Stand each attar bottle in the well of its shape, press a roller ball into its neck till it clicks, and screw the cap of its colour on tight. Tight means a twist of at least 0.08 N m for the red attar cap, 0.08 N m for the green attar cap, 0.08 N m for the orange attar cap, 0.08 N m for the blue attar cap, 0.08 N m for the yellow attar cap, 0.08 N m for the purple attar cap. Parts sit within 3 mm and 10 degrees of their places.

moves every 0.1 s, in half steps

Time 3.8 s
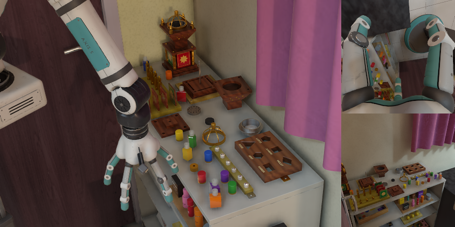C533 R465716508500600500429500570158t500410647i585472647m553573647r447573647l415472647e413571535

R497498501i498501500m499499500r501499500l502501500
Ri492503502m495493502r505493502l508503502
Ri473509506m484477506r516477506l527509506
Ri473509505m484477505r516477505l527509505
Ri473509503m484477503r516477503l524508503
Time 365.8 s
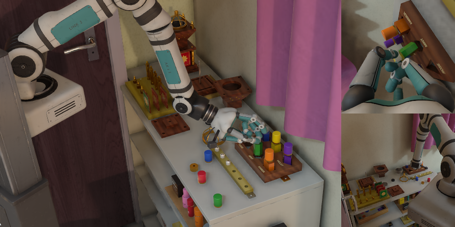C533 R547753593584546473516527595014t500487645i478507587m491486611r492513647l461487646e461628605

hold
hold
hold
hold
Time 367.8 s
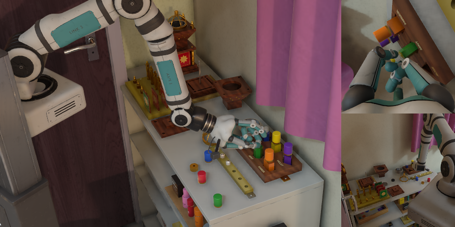C533 R547757593589544487505519598014t500487645i478507587m491486611r492513647l461487646e463631599

R498508499
R498508499
R498508499
R496508499
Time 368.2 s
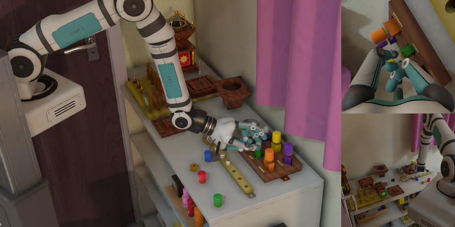C533 R547759592589544487505519598014t500487645i478507587m491486611r492513647l461487646e464633599

hold
hold
hold
Rt500491498r496505500
hold
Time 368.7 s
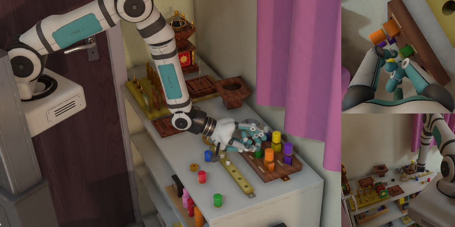C533 R547760592589544487505519598017t500483643i478507587m491486611r491514647l461487646e464634599

Rt500490498r496505500
Rt500492501r496506500
Rt500496503r496505500
hold
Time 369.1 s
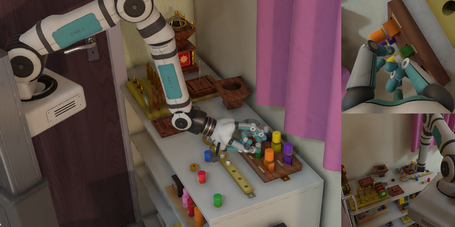C533 R547760592589544487505519598029t500474645i478507587m491486611r486521647l461487646e464634599

Rt500500502
Rt500500501
Rr499500500
Rt500500501
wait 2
R496498501500494500500
R490496499498484499500
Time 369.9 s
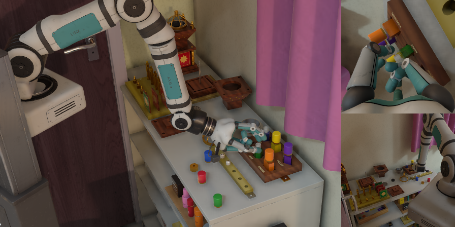C533 R547760593589544489503519598030t500474647i478507587m491486611r485521647l461487646e464634598

R480492496497470501500
R473492493497458501500
R470494490497450501500
R466498487497446501500
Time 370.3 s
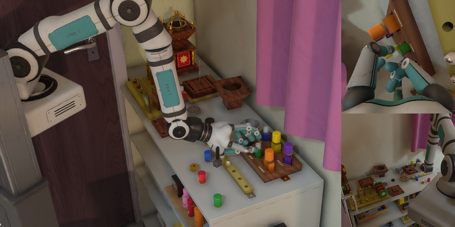C533 R542759592588545513476521595030t500474647i478507587m491486611r485521647l461487646e463632587

R467498485497444501500
R467500485496442501500
R465502486496442501500
R465502486496442501500
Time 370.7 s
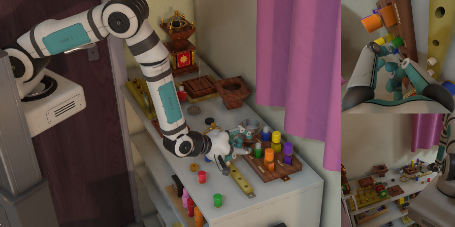C533 R535759590576546546439524576030t500474647i478507587m491486611r484522647l461487646e460632570

R465502484496442501500
R467504485496440501500
R468504487496444501500
R470504488496450499500
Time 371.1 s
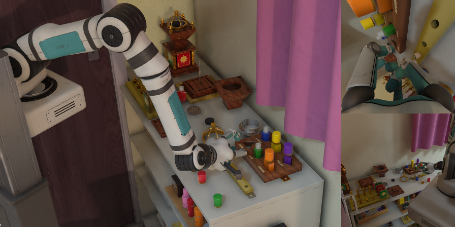C533 R528760588551549571414526543030t500474647i478507587m491486611r484521647l461487646e458637560

R477500492498462499500
R485500495498474499500
R492500497498486499500
hold
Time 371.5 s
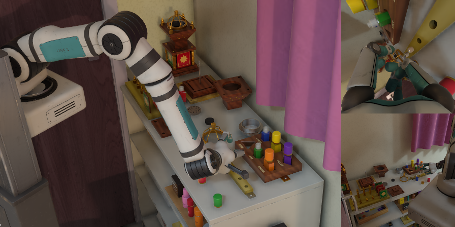C533 R524761586535550579407527524030t500474647i478507587m491486611r484521647l461487646e458640558

R497498501
hold
hold
R499502502
R497506501
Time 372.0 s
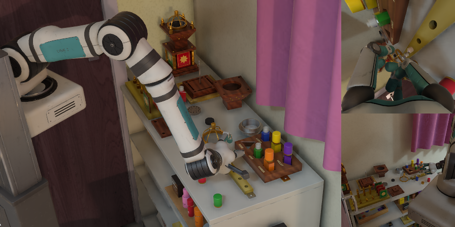C533 R524761587535550579407527524030t500474647i478507587m491486611r484521647l461487646e458640558

R497516501
R498526499500502500500
R500532500
R500532500
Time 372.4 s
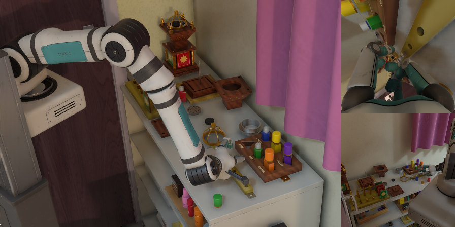C533 R524768587535550579407527525030t500474647i478507587m491486611r484521647l461487646e460645557

R497524501
R497514501
R497506501
hold
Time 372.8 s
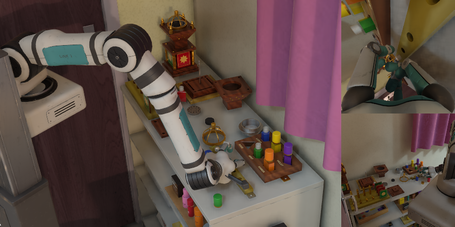C533 R524771587535550579407527525030t500474647i478507587m491486611r484521647l461487646e460648557

hold
Rt500506500r503495500
Rt500506501r503496500
Rt500507501r503496500
Rt500508499r503496500
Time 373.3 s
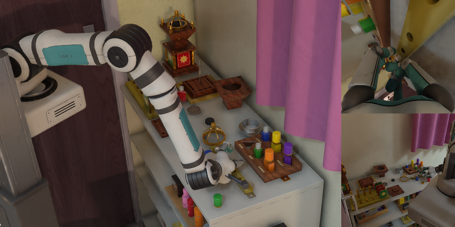C533 R524771587535550579407527525023t500480648i478507587m491486611r487518647l461487646e460648557

Rt500506499r503496500
Rr503496500
Rr503496499
hold
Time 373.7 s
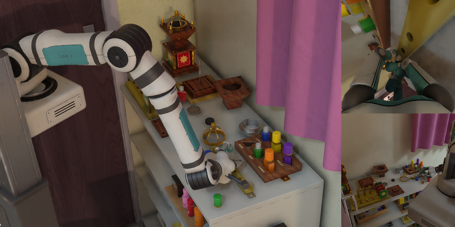C533 R524771587535550579407527525016t500486647i478507587m491486611r490513647l461487646e460648557

hold
hold
Rt500501499r502498500
Rt500502498r502497500
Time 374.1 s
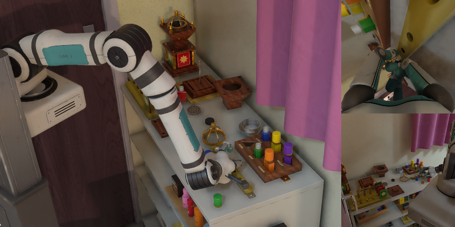C533 R524771587535550579407527525015t500485647i478507587m491486611r491512647l461487646e460648557

Rt500503498r503496500
Rt500504497r503496499
Rt500505497r503496497
Rt500506497r501498498
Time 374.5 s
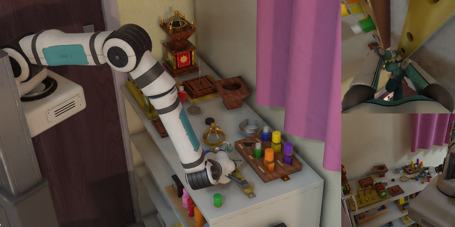C533 R524771587535550579407527525013t500487645i478507587m491486611r492512648l461487646e460648557

Rt500506498r499500499
Rt500506499r499500499
R497496501
R497494501
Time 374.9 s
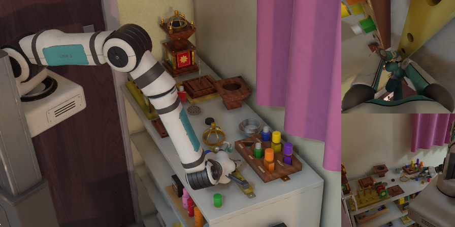C533 R524770587535550579407527525014t500489646i478507587m491486611r490514648l461487646e460648557

R496494501t500497500r503496498
R496494501t500492501r504493497
R498492499t500491501r505493496
R500490500t500494500r504493496
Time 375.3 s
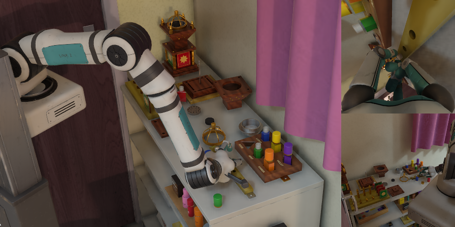C533 R524769587535550579407527525014t500483646i478507587m491486611r493509646l461487646e460647557

R500488500t500502499r502499499
R500486500t500505499r499503502
Rt500505500r497505503
R497494501
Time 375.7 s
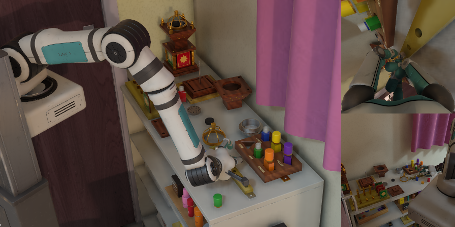C533 R524767587535550579407527525012t500485646i478507587m491486611r493509646l461487646e460646557

Rt500502500
Rt500502498
Rt500500498r497504500
Rt500491501
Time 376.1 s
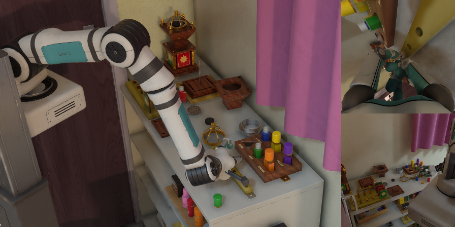C533 R524767587535550579407527525014t500487644i478507587m491486611r491513646l461487646e460645558

Rt500491501r497504500
Rt500492500r497504500
Rt500498499r497504500
Rr497504500
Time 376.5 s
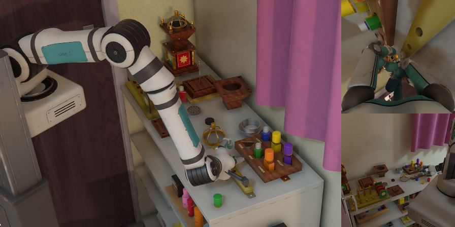C533 R524767587535550579407527525024t500478645i478507587m491486611r488517646l461487646e460645558

Rt500499500
Rt500498501
Rt500497502
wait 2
R497502501
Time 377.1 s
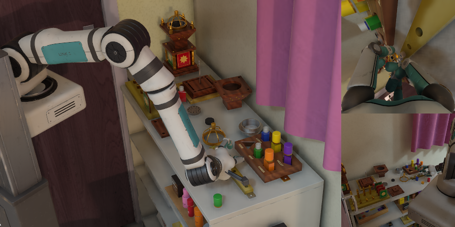C533 R524767587535550579407527525027t500475647i478507587m491486611r486519646l461487646e460645558

R497506501
R497510501
R498514499
R498512499
